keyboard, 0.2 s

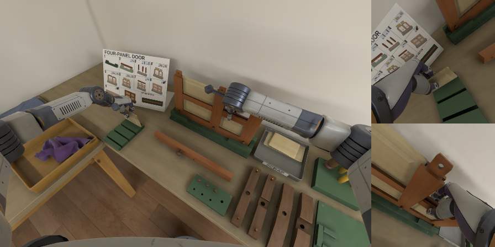R 201 513 478, 1 100 3, 53 -3 85, 20, tips 15 30 126, 21 66 128, 3 66 128, -10 41 66, -21 39 60. L -295 601 564, 1 100 0, -56 0 -83, 5, tips 15 -37 125, 21 -58 127, 3 -57 127, -10 -40 66, -22 -39 59. Base. Head 4 50. Camera 697, 0 77 64, 100 0 0

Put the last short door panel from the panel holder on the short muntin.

R> r7 z5 thumb -1 -5 0 index -1 6 0 middle 0 6 0 L> d14 r37 s1 x5
